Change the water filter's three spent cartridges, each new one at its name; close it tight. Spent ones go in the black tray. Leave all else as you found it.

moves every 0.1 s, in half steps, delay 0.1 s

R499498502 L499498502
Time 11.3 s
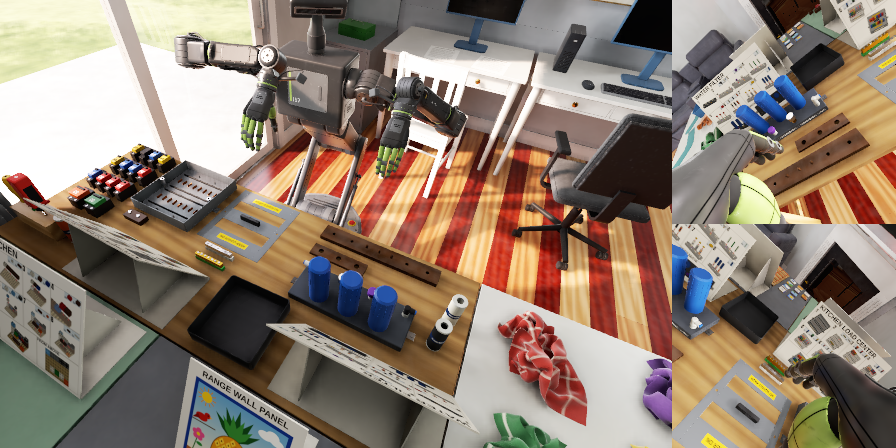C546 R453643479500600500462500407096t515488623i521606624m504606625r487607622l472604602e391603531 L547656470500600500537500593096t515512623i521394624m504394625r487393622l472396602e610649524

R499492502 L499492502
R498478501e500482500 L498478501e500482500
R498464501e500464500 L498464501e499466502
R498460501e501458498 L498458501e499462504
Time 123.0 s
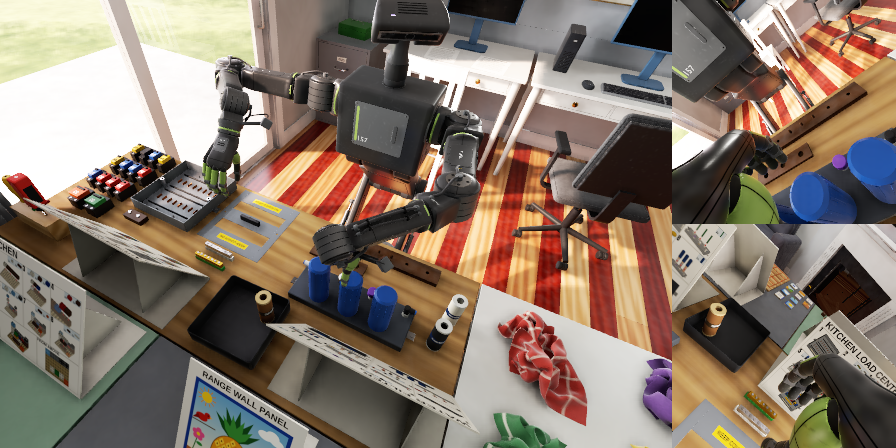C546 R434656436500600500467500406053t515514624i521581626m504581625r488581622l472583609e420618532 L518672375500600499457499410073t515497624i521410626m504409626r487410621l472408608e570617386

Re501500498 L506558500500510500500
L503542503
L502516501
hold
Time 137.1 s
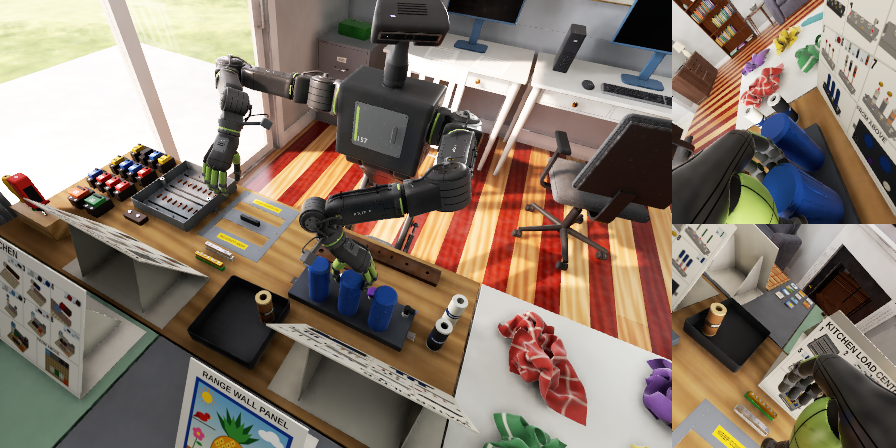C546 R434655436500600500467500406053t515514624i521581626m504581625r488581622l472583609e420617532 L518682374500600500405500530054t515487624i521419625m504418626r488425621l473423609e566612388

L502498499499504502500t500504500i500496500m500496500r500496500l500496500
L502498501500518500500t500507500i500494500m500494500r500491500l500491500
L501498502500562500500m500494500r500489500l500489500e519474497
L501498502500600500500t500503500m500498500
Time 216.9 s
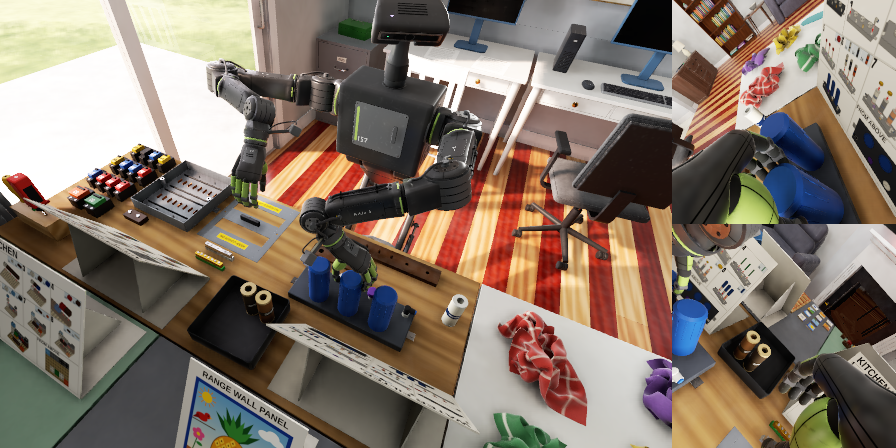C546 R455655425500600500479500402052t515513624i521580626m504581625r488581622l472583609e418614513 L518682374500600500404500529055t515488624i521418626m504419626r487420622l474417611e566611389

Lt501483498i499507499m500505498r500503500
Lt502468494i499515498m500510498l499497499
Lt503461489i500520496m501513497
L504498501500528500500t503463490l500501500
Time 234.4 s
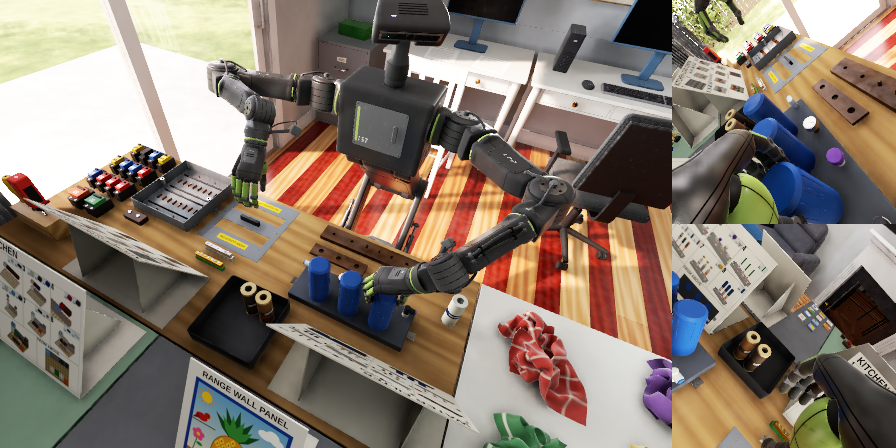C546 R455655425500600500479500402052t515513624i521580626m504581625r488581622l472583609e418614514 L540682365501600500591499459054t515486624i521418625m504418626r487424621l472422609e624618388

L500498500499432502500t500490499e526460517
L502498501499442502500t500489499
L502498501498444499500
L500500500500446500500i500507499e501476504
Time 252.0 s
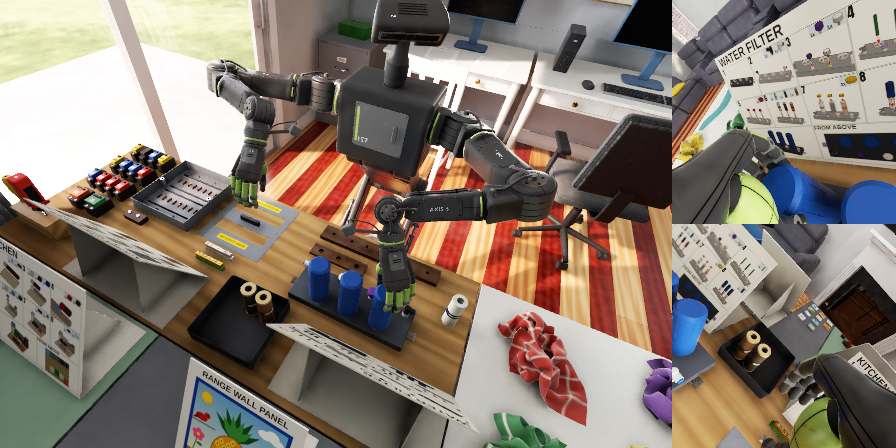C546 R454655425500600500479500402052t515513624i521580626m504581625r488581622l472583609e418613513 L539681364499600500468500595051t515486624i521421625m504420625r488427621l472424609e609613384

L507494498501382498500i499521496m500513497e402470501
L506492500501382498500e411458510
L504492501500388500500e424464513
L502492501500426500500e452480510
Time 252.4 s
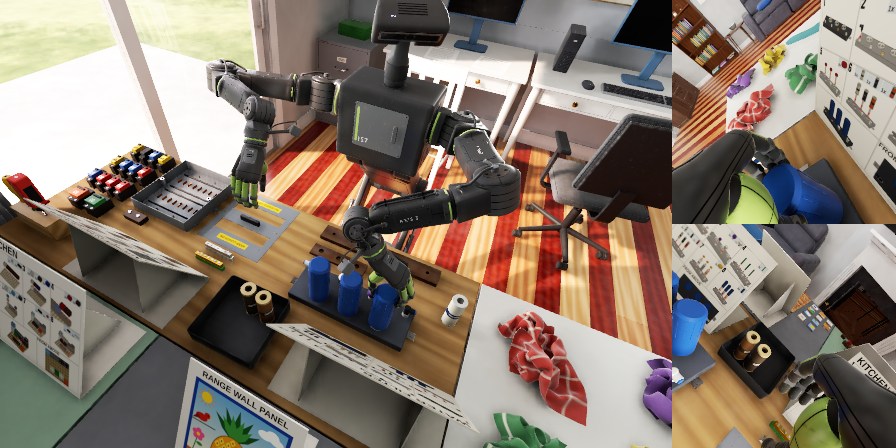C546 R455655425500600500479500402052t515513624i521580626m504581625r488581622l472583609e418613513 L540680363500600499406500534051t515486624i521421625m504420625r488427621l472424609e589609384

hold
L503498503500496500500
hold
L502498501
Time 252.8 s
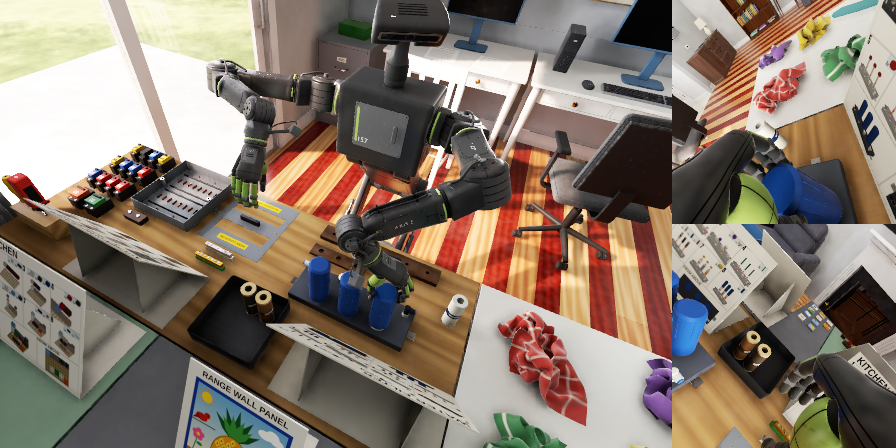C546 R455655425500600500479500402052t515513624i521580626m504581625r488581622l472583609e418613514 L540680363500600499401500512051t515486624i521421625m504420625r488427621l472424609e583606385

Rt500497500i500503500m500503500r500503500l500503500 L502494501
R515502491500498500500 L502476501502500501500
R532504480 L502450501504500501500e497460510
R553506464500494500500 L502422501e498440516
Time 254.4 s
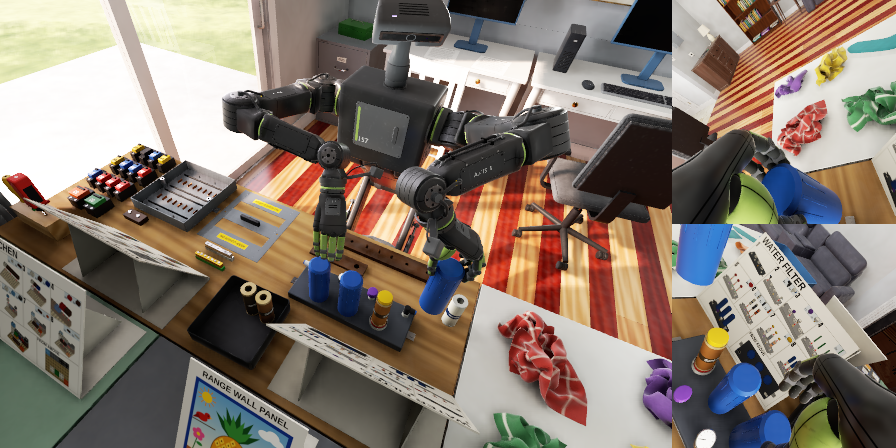C546 R510661386500600501500501400058t515511624i521583626m504583625r488584622l472586609e444610455 L567638349500600501401500512051t515486624i521421625m504420625r488427621l472424609e603581394

R583514443498490499500 L592514456e555520502
R581516443498492499500 L588510457e549518503
R581522445498492499500 L582508462e543518503
R573534449498490499500 L566504470e532512504
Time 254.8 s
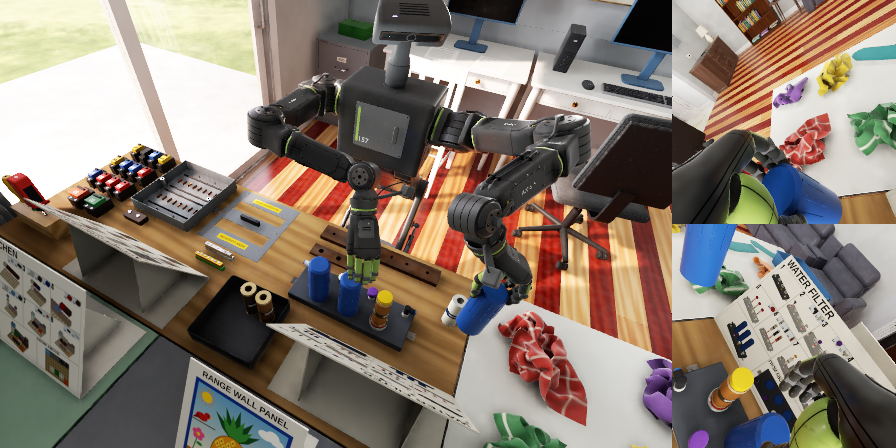C546 R529665373500600501507501400058t515510624i521583626m504583625r488584622l472586609e461612442 L587641339500600501401500512051t515486624i521421625m504420625r488427621l472424609e616585395

R564548455498490499500e575552468 L547498479
R539562471498494499500e548570482 L523494492e506500502
R515574490498496499500e524566494 L506496500e502504501
R500568500e508560502
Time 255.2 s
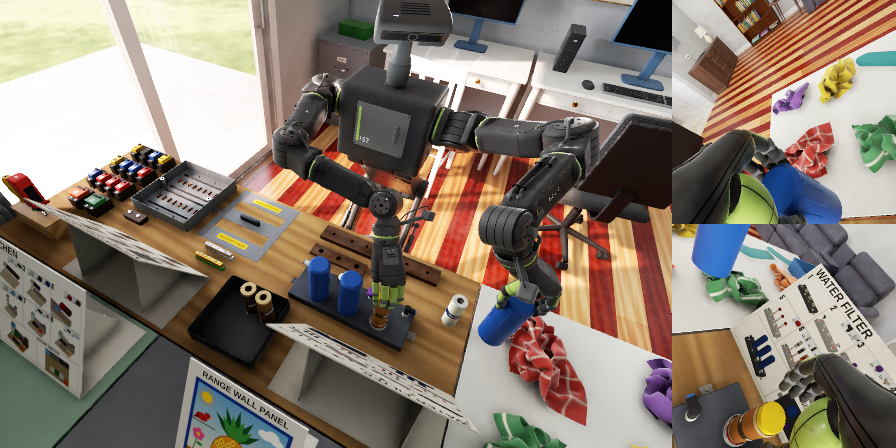C546 R541677364499600501513501401058t515510624i521583626m504583625r488584622l472586609e477622436 L596642335500600501401500512051t515486624i521421625m504420625r488427621l472424609e621587396

R499554504e505552503
R499530504e505538503
Re504516501
R499498502
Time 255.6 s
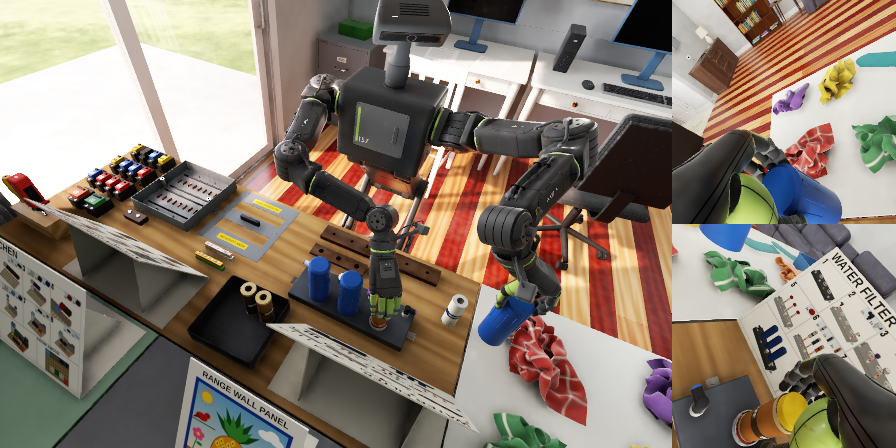C546 R542687364500600500513500401058t515510624i521583626m504583625r488584622l472586609e478633436 L596642335500600501401500512051t515486624i521421625m504420625r488427621l472424609e621587396

hold
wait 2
R497498503 L497496503
R495498505 L495494505t503461489r500503500
hold
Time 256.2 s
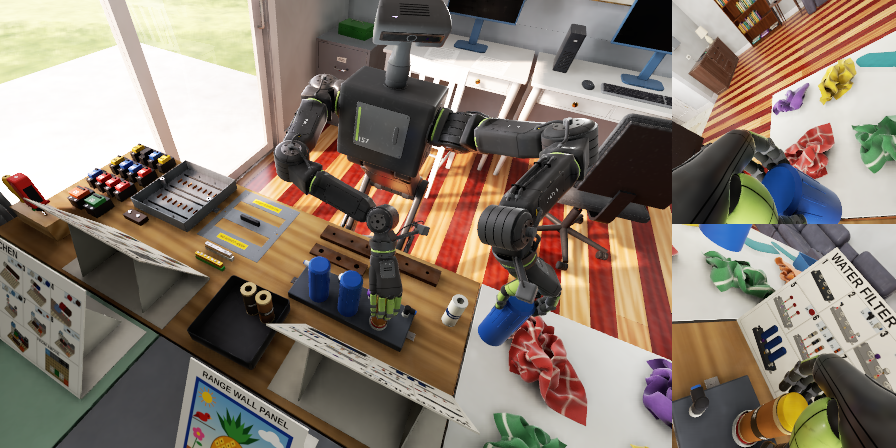C546 R541687364500600500513500401058t515510624i521583626m504583625r488584622l472586609e477633436 L596642335500600501401500512051t515486624i521421625m504420625r488427621l472424609e621587396

hold
hold
R501494498t500504500i500498500m500498500r500498500l500497500
R499494496501500498500t500506500i500495500m500495500r500495500l500495500
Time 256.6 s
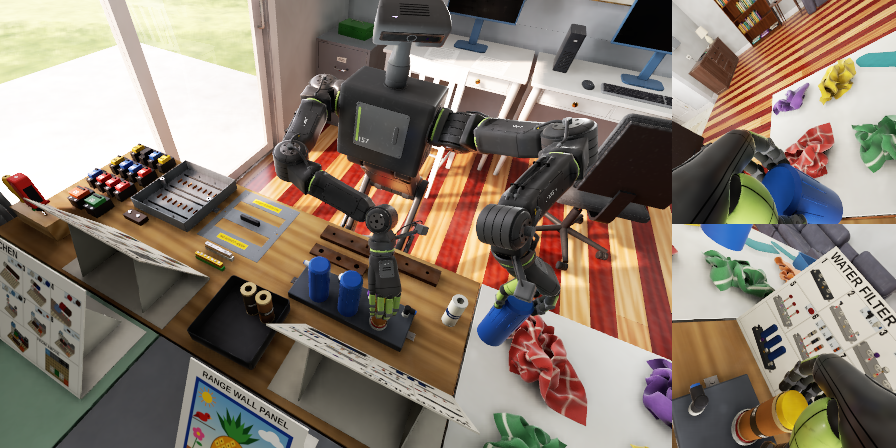C546 R541687364500600500513500401058t515511624i521583626m504583625r488584622l472586609e477634437 L595642335500600501401500512051t515486624i521421625m504420625r487426622l472424609e620587396

Rl500495500
R499496502t500505500i500495500m500495500r500495500l500495500
Rt500504500i500495500m500495500r500495500l500495500
Ri500495500m500495500r500495500l500495500
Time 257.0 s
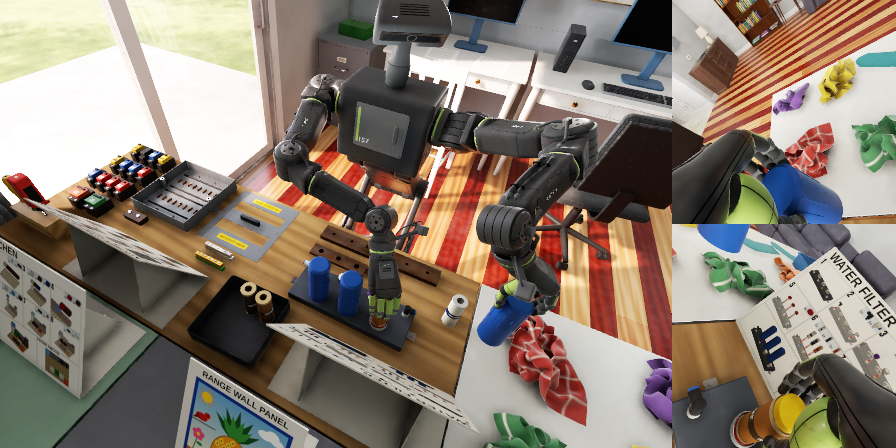C546 R541686363501600500513500401046t515517624i521577626m504578625r488578622l472579609e477633436 L595642335500600501401500512051t515486624i521421625m504420625r487426622l472424609e620587396

R499498502t500503500i500494500m500495500r500495500l500495500
Rt500503500i500494500m500495500r500495500l500495500
Rt500503500i500494500m500495500r500495500l500495500
Rt500499500i500499500m500495500r500495500l500495500
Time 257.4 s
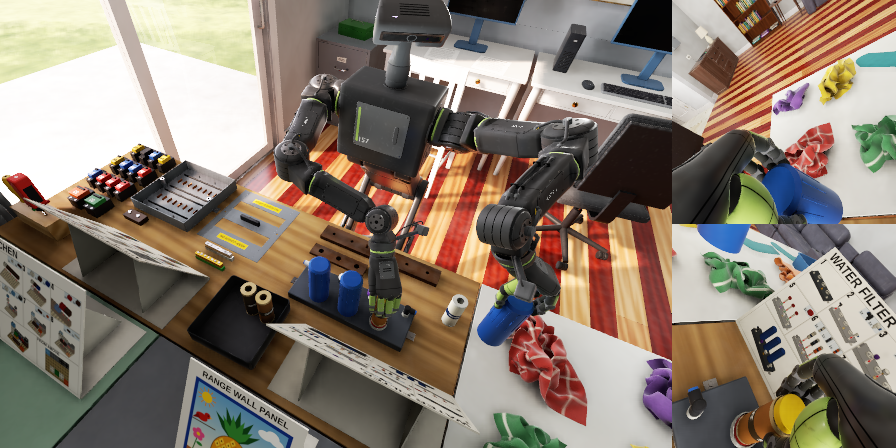C546 R541686363500600500513500401038t515519624i521571626m504572625r488571622l472573609e478633436 L595642335500600501401500512051t515486624i521421625m504420625r487426622l472424609e620587396

Rt501507499i500496499m500499499r500495500l500496500
R499494504t502523495i500489497m500496498
R499476504t503536488i499482494m500493497
R498450501t503537487i499480494m501490497
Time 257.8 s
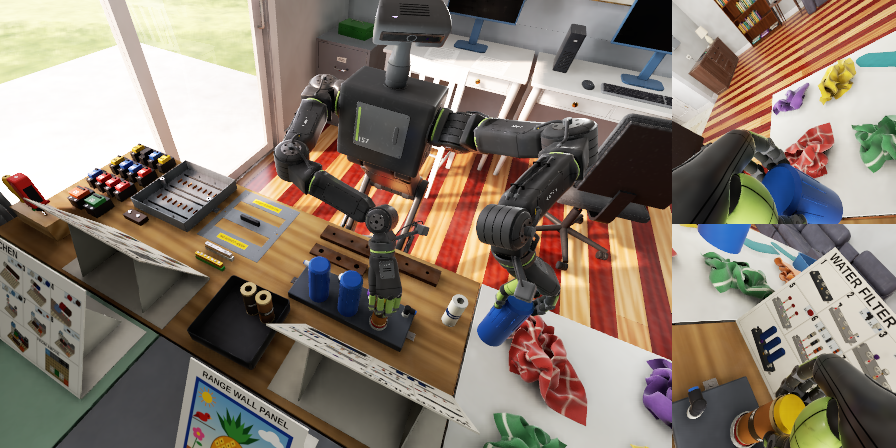C546 R541686363500600500513500401035t515521624i521570626m504571625r488566622l472568609e478633436 L595642335500600501401500512051t515486624i521421625m504420625r487426622l472424609e620587396

R499426502t502529491i499481495r500498500l500498500
R499408502t502525493i499481495
R499400504t502529491i499479494m501487496
R495400503t503533488i499478493e507430498
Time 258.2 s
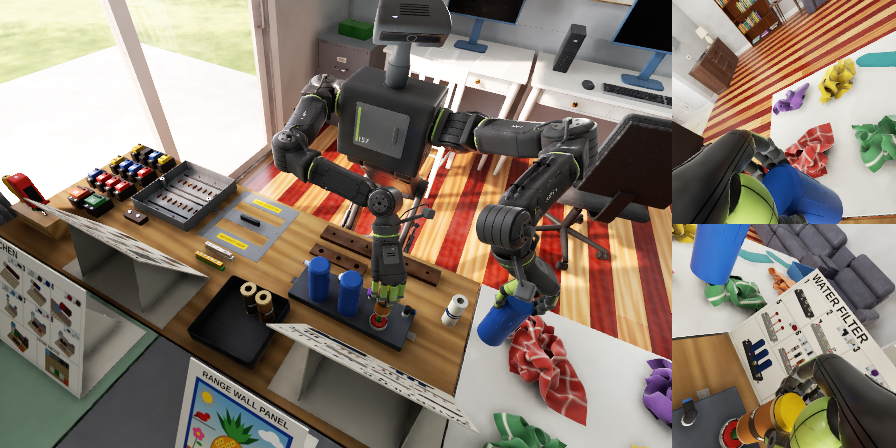C546 R541669363500600500513500401034t515523624i521570626m504572625r488564622l472566609e477625436 L595642335500600501401500512051t515486624i521421625m504420625r487426622l472424609e621587396

R480410505500506500500t503535487i499477493m500487496e497432503
R461422508500510500500e480446511
R434442514500512500500e460458518
R413460516500512500500
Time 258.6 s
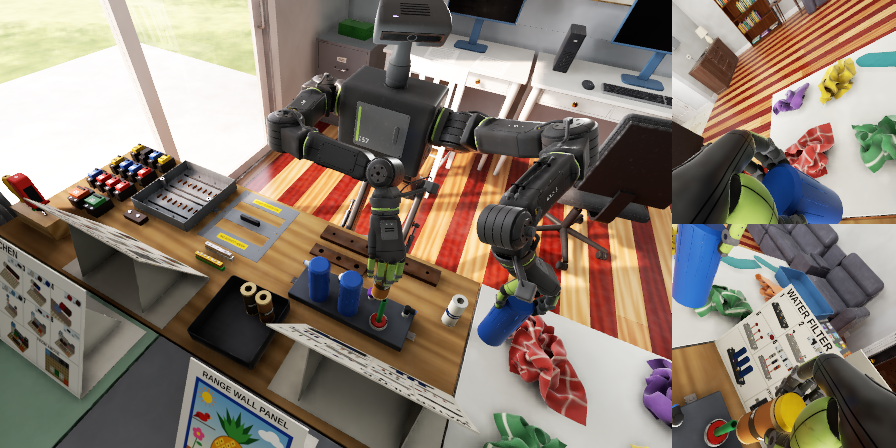C546 R535651364500600500508500400033t516523624i522570626m503572625r488564622l472566609e474612437 L595642335500600501401500512051t515486624i521421625m504420625r487426622l472424609e621587396

R404476520500514500500
R401486522500514500500
R402494520500512500500
R402500520502512501500
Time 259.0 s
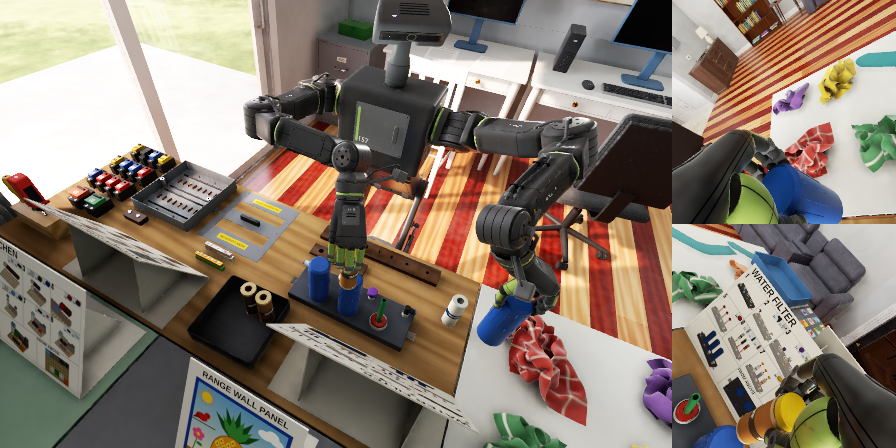C546 R514647368500600500498500400033t516523624i521570626m503572625r488564622l472566609e460608444 L595642335500600501401500512051t515486624i521421625m504420625r487426622l472424609e620587395

R402506520502514501500
R402508520500514500500
R401510522500512500500
R403512522501512502500
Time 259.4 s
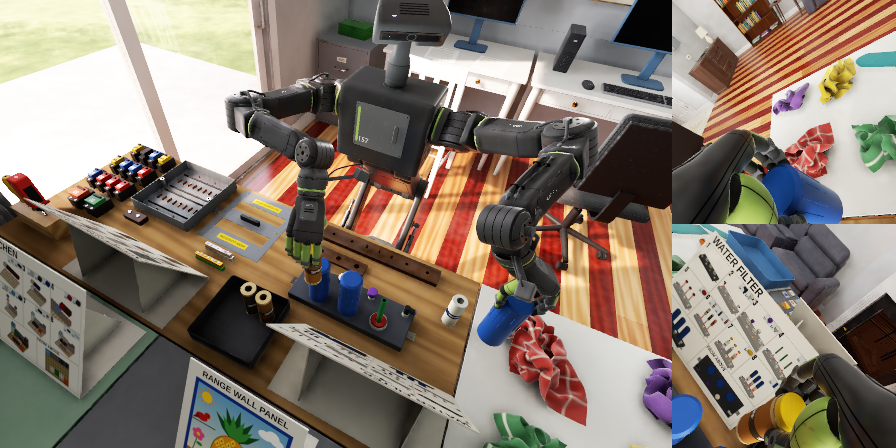C546 R493649371501600500488500401033t516523624i521570626m503572625r488564622l472566609e446609453 L595642335500600501401500512051t515486624i521421625m504419625r487426622l472424609e621587395

R404516520501514502500
R404516518500514500500
R404518520500512500500
R404522520500512500500
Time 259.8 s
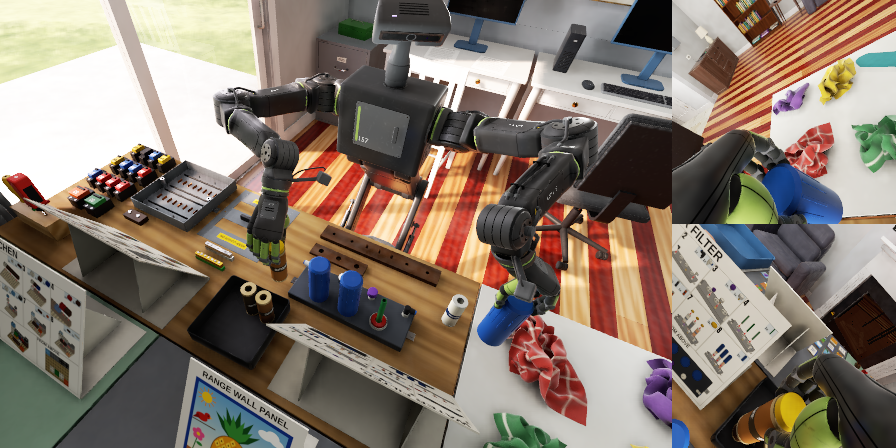C546 R471653375500600500478500402033t516523624i521570626m503572625r488564622l472566609e436612462 L595642335500600501401500512051t515486624i521421625m504420625r487426622l472424609e621587396

R406524521500514500500
R406526521499514502500
R410528520499512502500
R421530516500512500500
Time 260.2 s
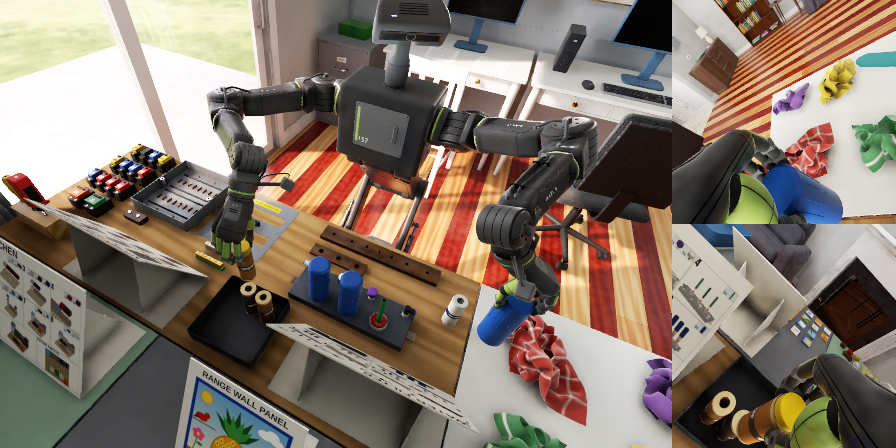C546 R451659378500600500469500405033t516523624i521570626m503572625r488564622l472566609e429615472 L595642335500600501401500512051t515486624i521421625m504420625r487426622l472424609e621587396

R441528513500510500500
R460526510500506500500t502534487m502486495
R480512507
hold
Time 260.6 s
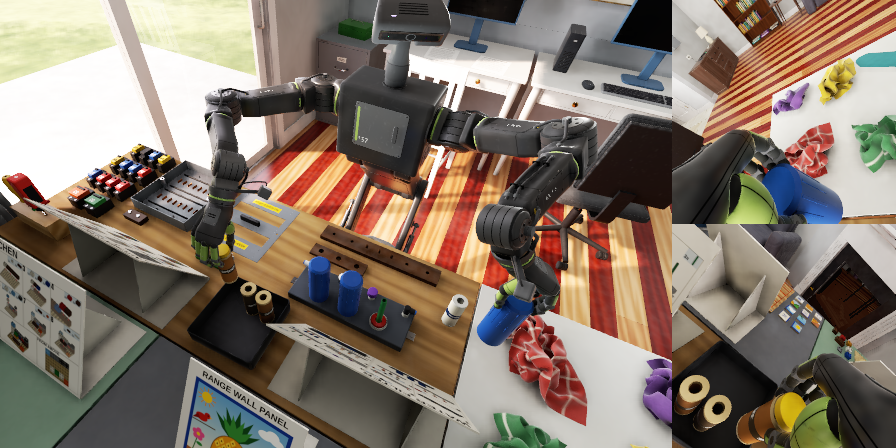C546 R439665380500600501463501407033t515523624i522570626m504572625r488564622l472566609e426619477 L595642335500600501401500512051t515486624i521421625m504419625r487426622l472424609e621587395

hold
R501498502
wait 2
R501498502
hold
R501498502
hold
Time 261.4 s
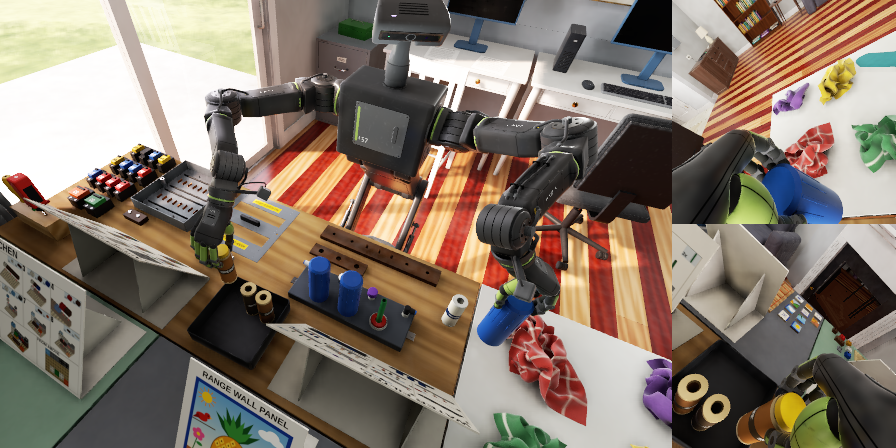C546 R439665380500600501463501407033t515523624i522570626m505572625r488564622l472566609e426619477 L595642335500600501401500512051t515486624i521421625m504419625r487426622l472424609e621587396

hold
R502520501
R504544501498502499500
R503568503
R501582502
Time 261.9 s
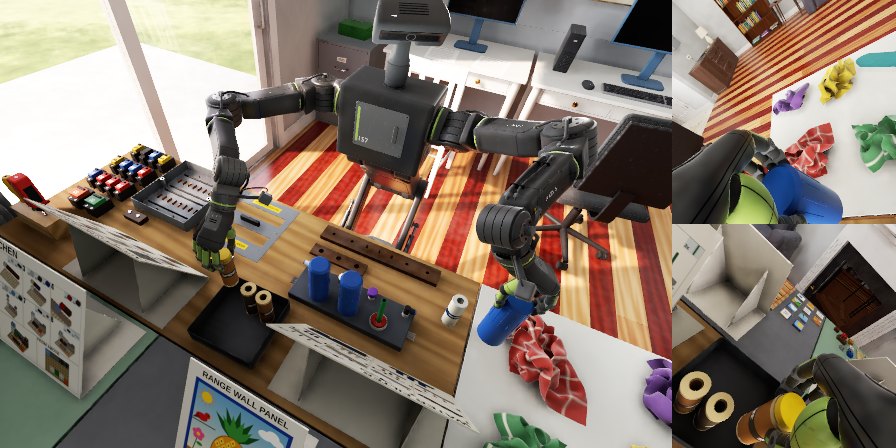C546 R439670380500600500462500407033t515523624i522570626m505572625r488564622l472566609e426622477 L595642335500600501401500512051t515486624i521421625m504420625r487426622l472424609e621587396

R501586502
R501578502
R499562504
R499542504
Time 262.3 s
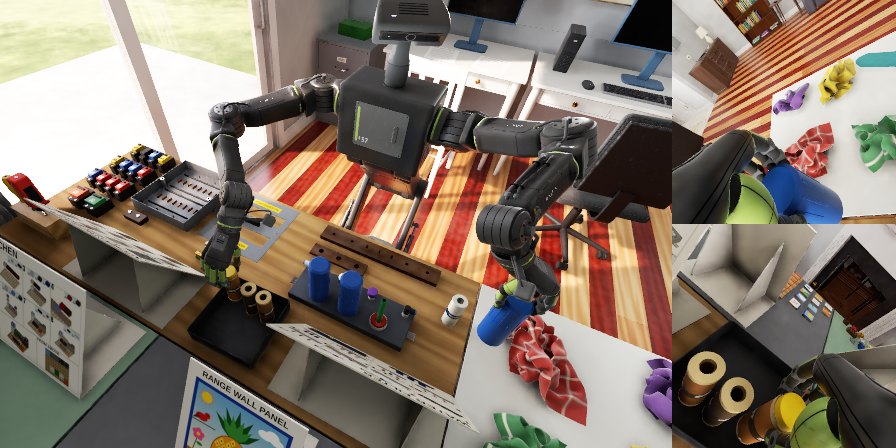C546 R440689380501600500462500407033t515523624i522570626m505572625r488564622l472566609e427630476 L595642335500600501401500512051t515486624i521421625m504419625r487426622l472424609e621587395

R499526502
R501516502499498502500
R501506502
R501506504500500500500
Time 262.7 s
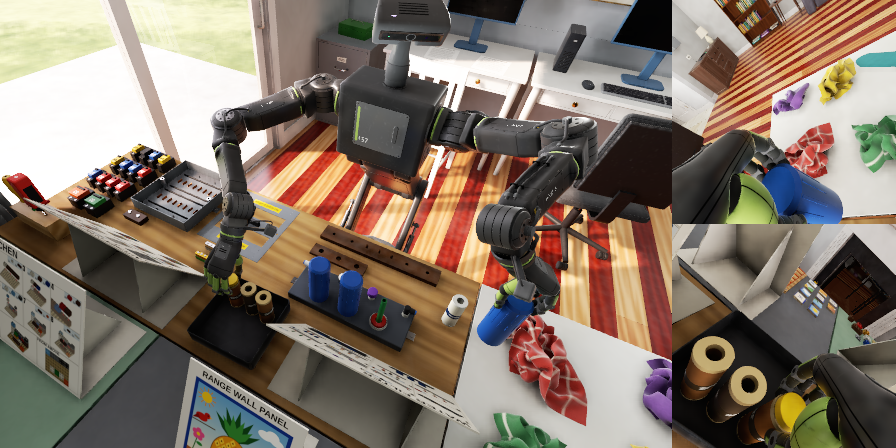C546 R439696380500600500463500407033t515523624i522570626m505572625r488564622l472566609e428633476 L595642335500600501401500512051t515486624i521421625m504420625r487426622l472424609e621587396

L499498502
hold
R499498502500500500500
hold
hold
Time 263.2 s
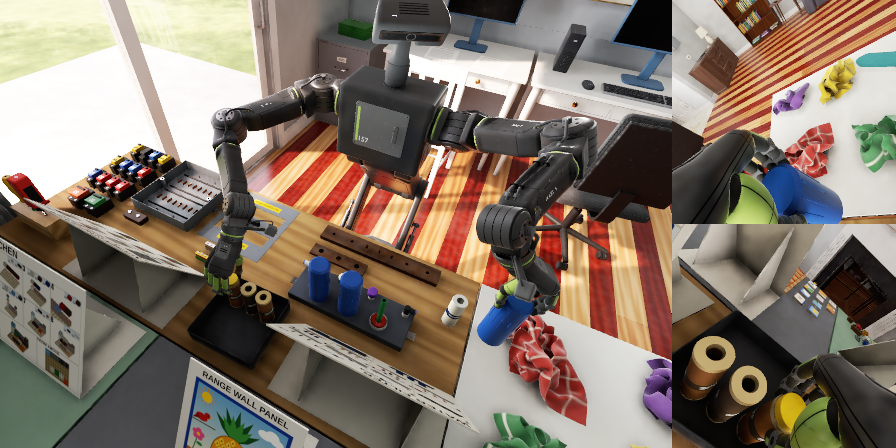C546 R439696380500600499462499407033t515523624i522570626m505572625r488564622l472566609e428634476 L595642335500600501401500512051t515486624i521421625m504420625r487426622l472424609e621587395

Rt504535487
R499496502
hold
hold
R501498502
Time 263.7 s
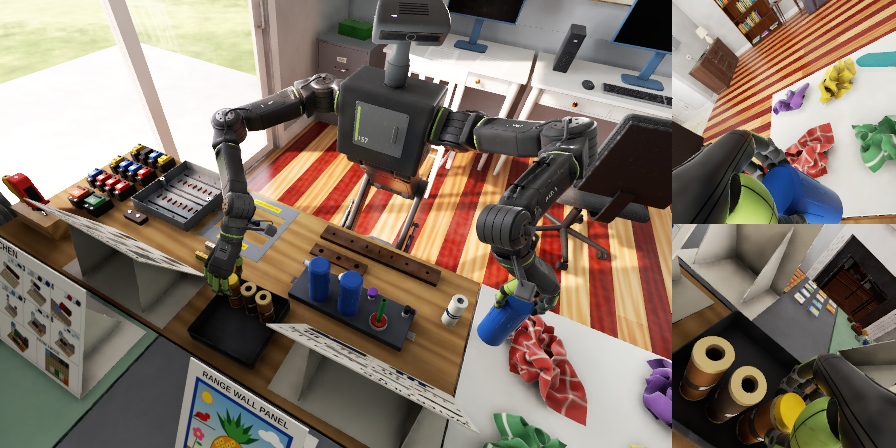C546 R439696380500600499462499407033t515523624i522570626m505572625r488564622l472566609e428633476 L595642335500600501401500512051t515486624i521421625m504420625r487426622l472424609e621587396

Rt503533489i498478493m500487496
R501500504t501517496i499489497m500494498
R499504504500498500500t500499500i501500500m500501500
Rt500498500i501502500m501503500r500503500l500503500
Rt500496500i500504500m501504500r500505500l500505500
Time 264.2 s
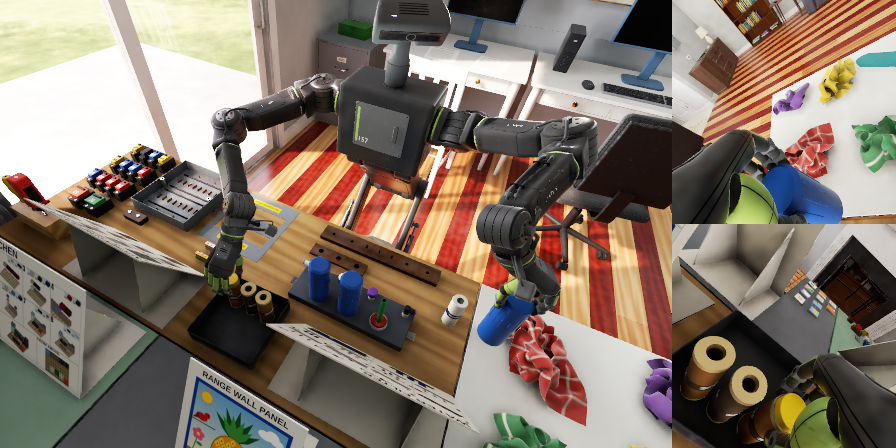C546 R439696380500600499463499407035t515522624i521571626m504572625r488564622l472566609e428634476 L595642335500600501401500512051t515486624i521421625m504420625r487426622l472424609e621587396

R501502502502498501500t500490500i499511500m500511500r500514500l500513500
Ri499511499m500508500r500514500l501512500
R499496502500498500500t500495500i500506500m499503500r500511500l501510500
Rl500505500
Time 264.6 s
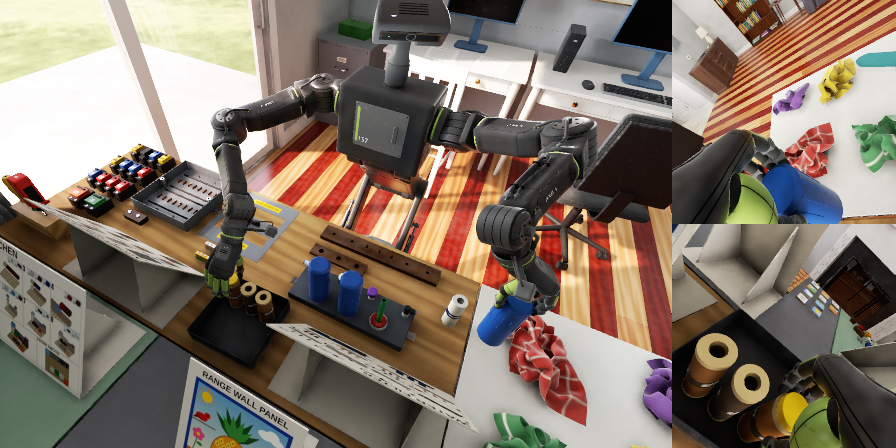C546 R440697380499600500464500407053t515513624i521580626m505582626r488576622l472578609e428634476 L595642335500600501401500512051t515486624i521421625m504420625r487426622l472424609e621587396

R499482504t500501500i500498500l500503500
R499464502498504499500
R504444499
R513432499
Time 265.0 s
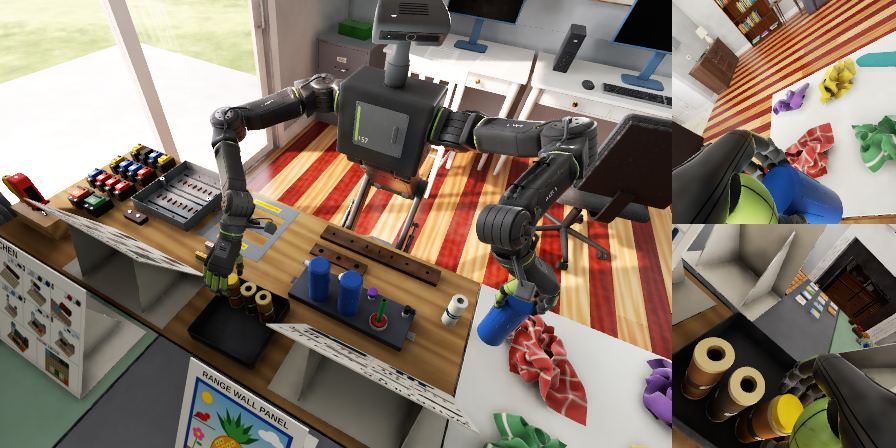C546 R440693380500600499464499407053t515513624i521580625m504580626r488581622l472583609e427632476 L595642335500600501401500512051t515486624i521421625m504420625r487426622l472424609e621587396

R536432497500498500500
R562442492500494500500
R582452486500490500500
R591460483501490498500
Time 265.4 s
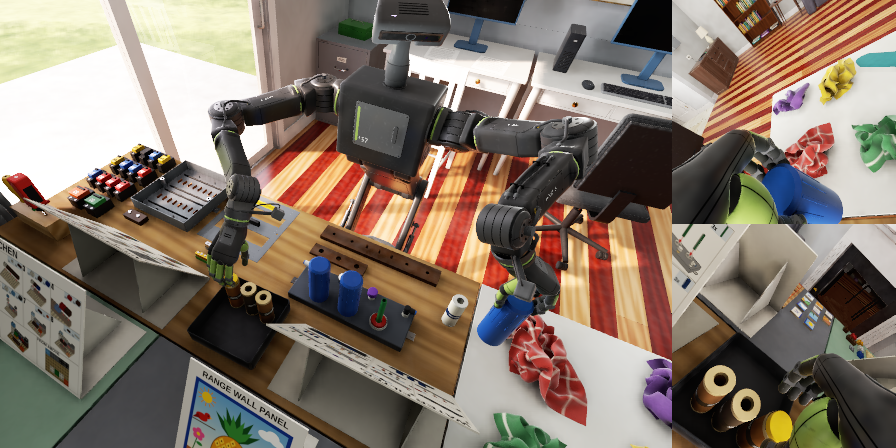C546 R447679379500600499465499406053t515513624i521580625m504580626r488581622l473583609e428626474 L595642335500600501401500512051t515486624i521421625m504420625r487426622l472424609e621587396

R595470484502492499500
R597476484500492500500
R597480484500492500500
R595482486500492500500
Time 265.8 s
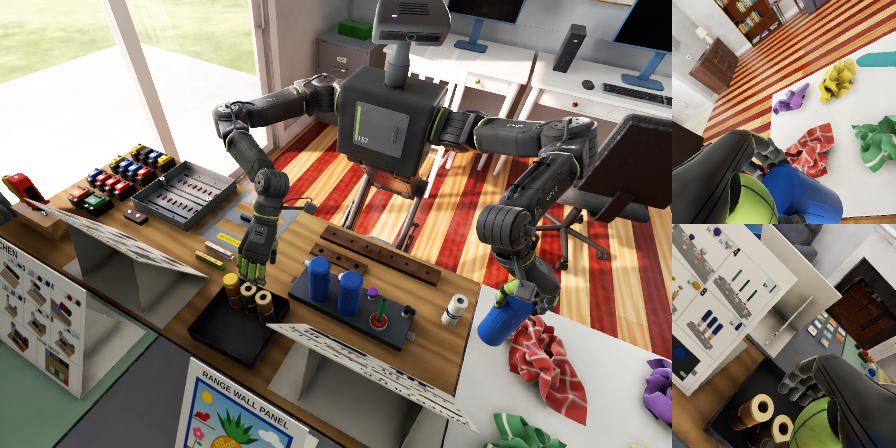C546 R471672374500600500472500404053t515513624i521580625m504580626r488581622l473583609e436623462 L595642335500600501401500512051t515486624i521421625m504420625r487426622l472424609e621587396

R595484486500492500500
R597486484498492499500
R597490484498492499500
R597492484500492500500
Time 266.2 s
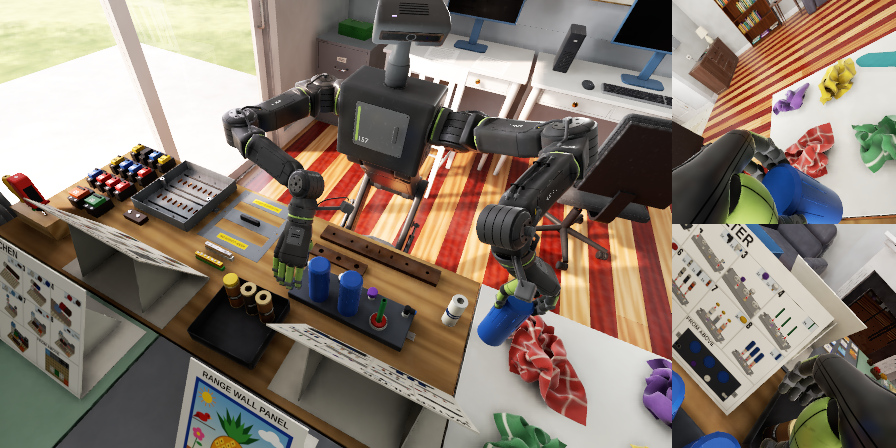C546 R490670371500600500477500403053t515513624i521580625m504580626r488581622l473583609e444621454 L595642335500600501401500512051t515486624i521421625m504420625r487426622l472424609e621587396

R597494486500492500500
R599496487500490500500
R595500486500490500500
R588504486499492498500
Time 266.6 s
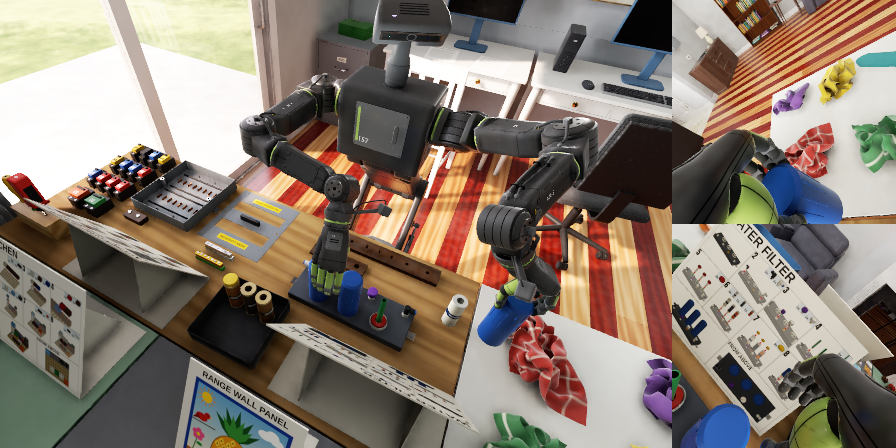C546 R511669368499600500484500401053t515513624i521580625m504580626r488581622l473583609e457620444 L595642335500600501401500512051t515486624i521421625m504420625r487426622l472424609e621587396

R573510490499494498500
R553516493498496499500
R530514497
R510504501500498500500
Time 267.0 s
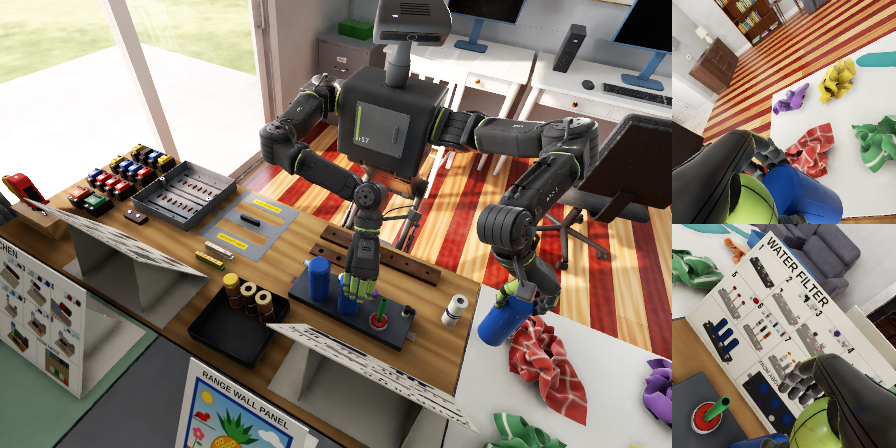C546 R528672365500600500489500401053t515513624i521580625m504580626r488581622l473583609e470622438 L595642335500600501401500512051t515486624i521421625m504420625r487426622l472424609e621587396

hold
hold
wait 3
R497496503
hold
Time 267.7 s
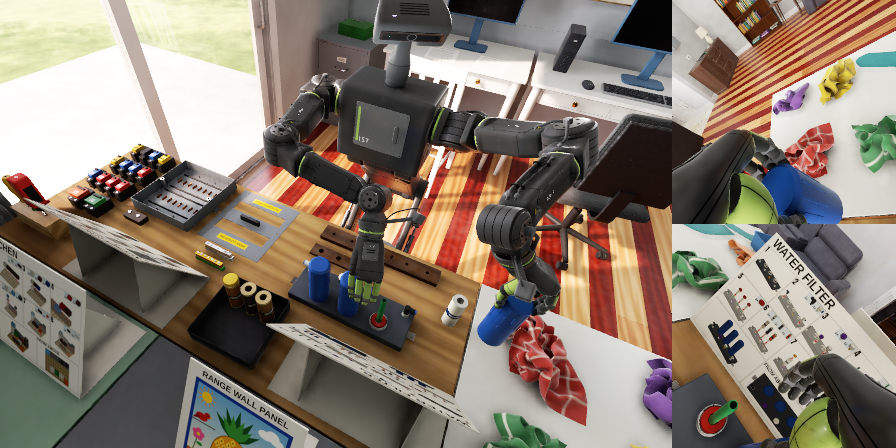C546 R529673364500600500490500401053t515513624i521580625m504580626r488581622l473583609e471622438 L595642335500600501401500512051t515486624i521421625m504420625r487426622l472424609e621587395

hold
hold
B500500504
B500500515
Lt504461488i498522495r502503499 B500500530
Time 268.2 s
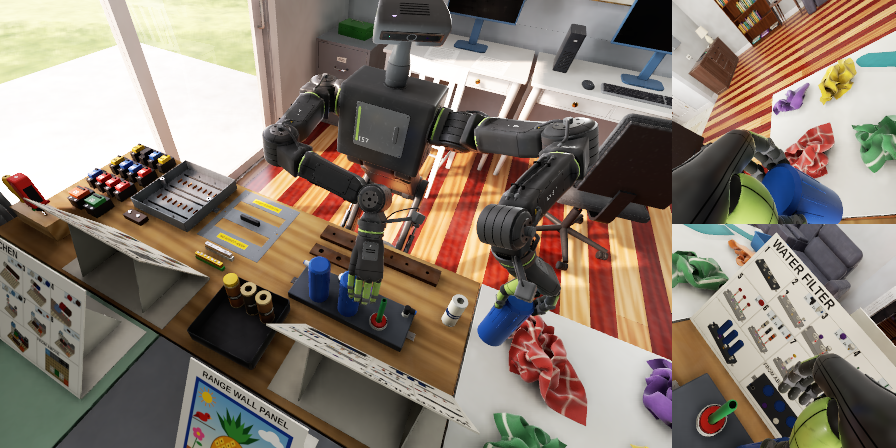C546 R529672364500600500490500401053t515513624i521580625m504580626r488581622l473583609e471622437 L596642335500600501401500512051t515486624i521421625m504420625r487426622l472424609e621587396

B499500544
B499501556
B499501564
B500501569
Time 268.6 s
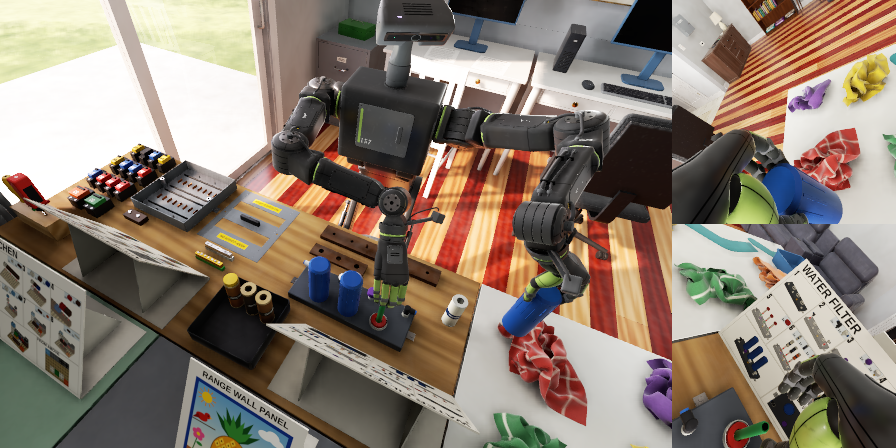C546 R546672363500600500502500400053t515513624i521580625m504580626r488581622l473583609e479622428 L616642342500600501400500499051t516486624i520421625m504420625r488427621l472424609e633587406

B499500571
L495496503 B499500570
Lt501461489r500503500 B499501565
B500501556
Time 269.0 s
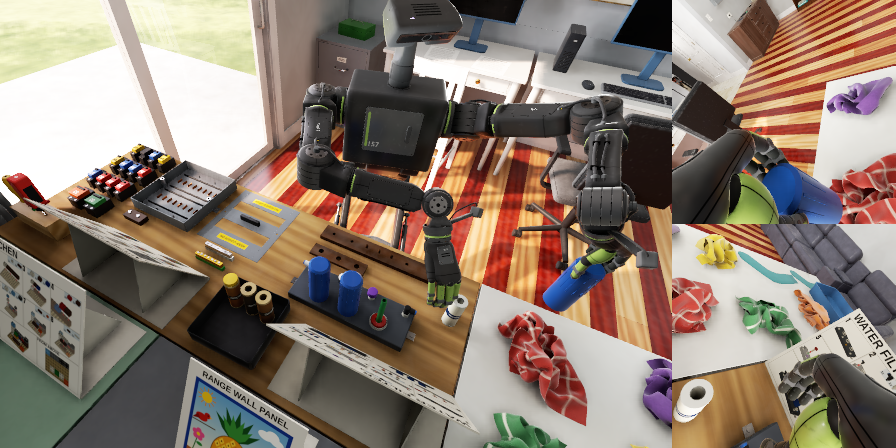C546 R575672365500600500524500403053t515513624i521580625m504580626r488581622l473583609e496622415 L648642360500600501402500478051t517486624i520420625m504420625r488427621l472424609e651587425

B500500545
B500500532
Lt501461489r501501500 B500500517
hold
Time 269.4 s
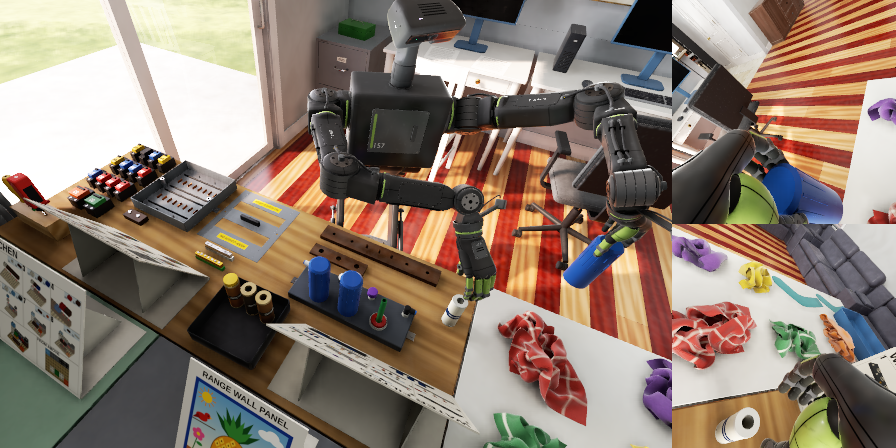C546 R594672370500600500537500407053t515513624i521580625m504580626r488581622l473583609e508622408 L666642375500600501407500464051t516486624i520421625m503420625r488427622l472424609e660587440

hold
hold
hold
hold
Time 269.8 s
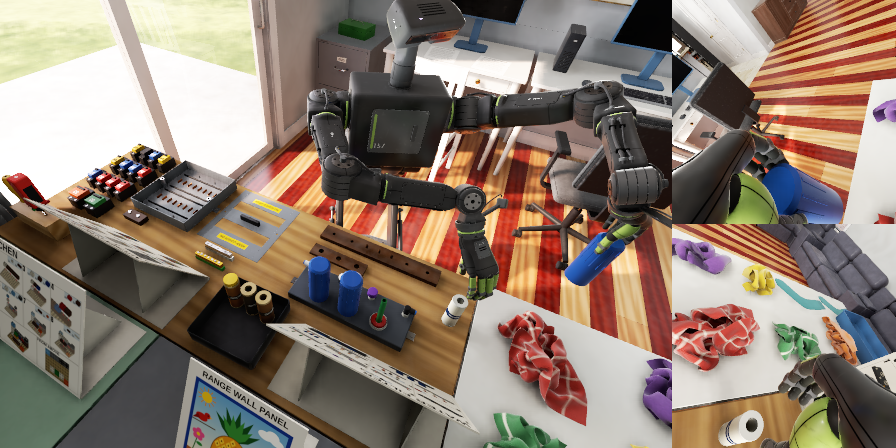C546 R595672370500600500538500407053t515513624i521580625m504580626r488581622l473583609e509622407 L667642376500600501407500463051t516486624i520421625m503420625r488426622l472424609e661587441

R498516501t500499500i500502500m500502500r500502500l500501500 Lt500461489r501503499
R498536499
R500556500l500501500
R499568502e509552504
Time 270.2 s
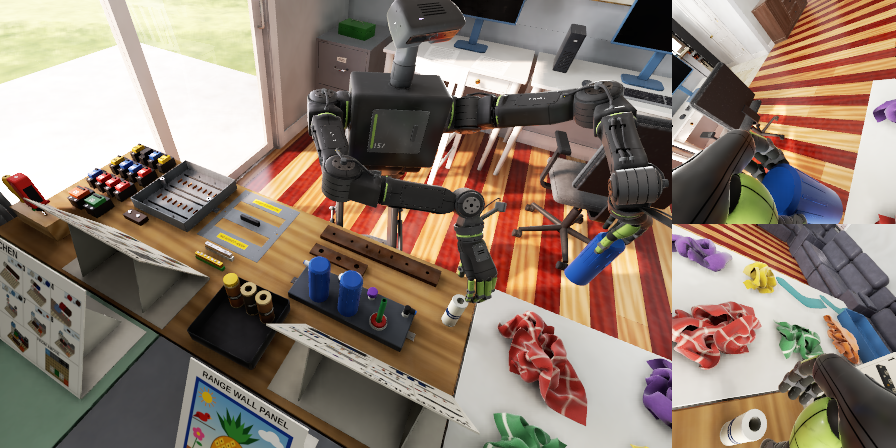C546 R595676370500600500538500407054t515512624i521581625m504582626r488582622l472584609e509624407 L667642376500600501407500463051t514486624i520421625m503419625r488426622l472424609e661587441

R498572501e506566508
R499568502e506556510
R499554504
R497538503
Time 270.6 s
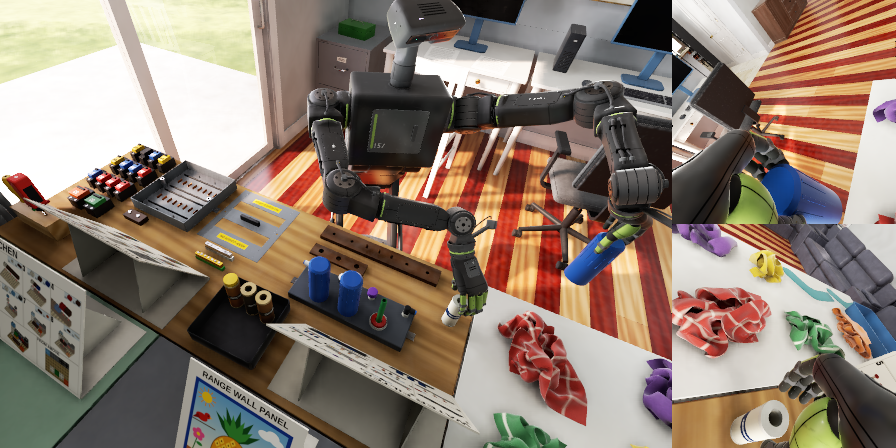C546 R595692370500600500538500408055t515512624i521582625m504582626r488583622l472584609e510636409 L667642376500600501407500463051t514486624i520421625m503419625r488426622l472424609e661587441

R497518503
R498504501
hold
hold
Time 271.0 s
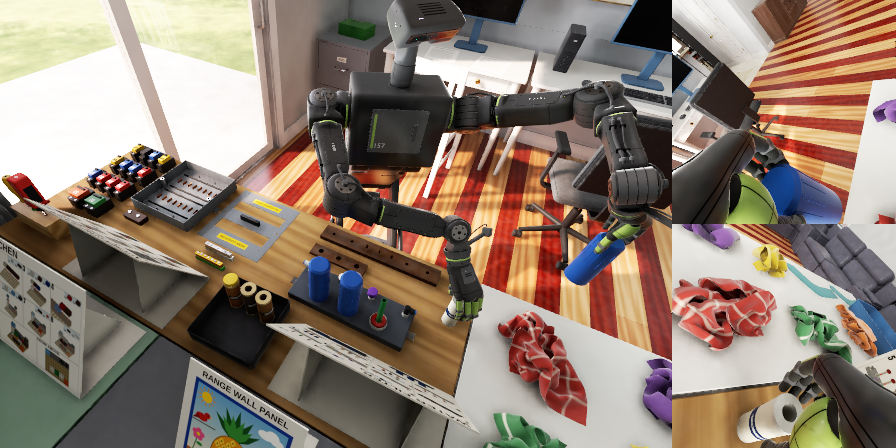C546 R595698370500600500538500407055t515512624i521582625m504582626r488583622l472584609e510639409 L667642376500600501407500463051t514486624i520421625m503419625r488426622l472424609e661587441

Rt500506500i500495500m500495500r500495500l500496500 Lt503461489i500522496r500504499
hold
Ri500495500m500495500r500495500l500496500
Rt500504500i500495500m500494500r500495500l500496500
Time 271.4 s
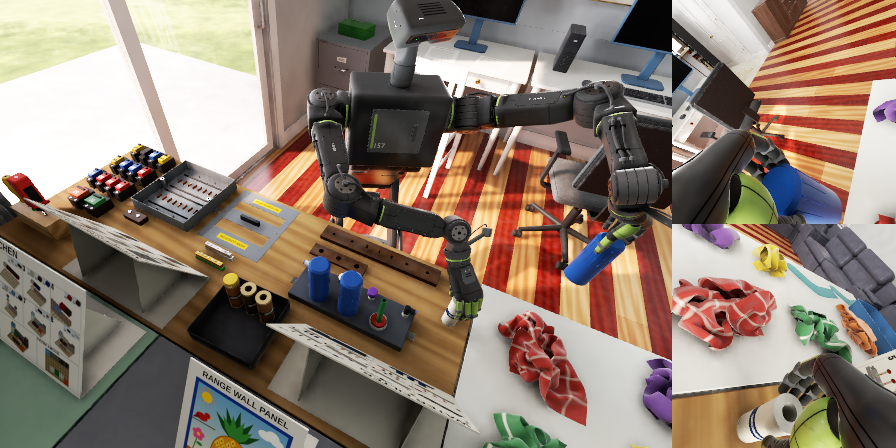C546 R595698370500600500538500407045t515517624i521577625m504577626r488578622l472580609e510639409 L667642376500600501407500463051t514486624i521421625m504419625r488426622l472424609e661587441

Rt500503500i500495500m500495500r500495500l500496500
Rt500503500i500495500m500494500r500495500l500496500
Rt500503500i500495500m500494500r500495500l500496500
Rt500504500i500495500m500494500r500495500l500496500
